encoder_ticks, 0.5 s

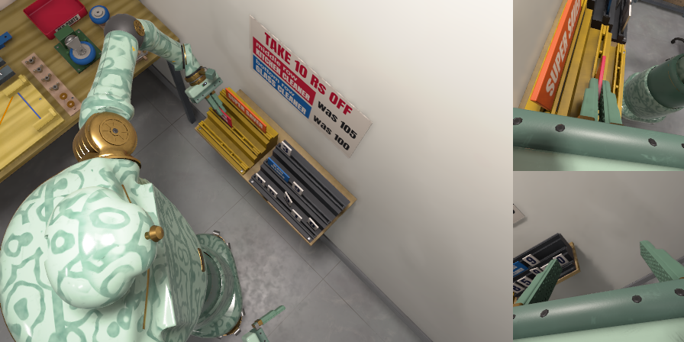R joints -30 48 -26 125 111 27 94, 326 -219 220, 90 32 -29, 28 -94 -18, 110. L joints 52 78 -119 70 -3 61 -164, 280 480 130, 39 -66 -64, -86 -51 0, 4. Torso joints 544. Base. Camera 250 -129 1373, 7 29 -95, 97 -23 0
1708,2595,1752,3475,3307,2360,3122,110,2638,2936,691,2842,2018,2738,184,4,544,0,0,2048

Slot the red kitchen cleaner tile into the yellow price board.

1709,2595,1752,3475,3308,2360,3122,110,2613,2911,696,2814,2040,2745,163,0,544,0,0,2048
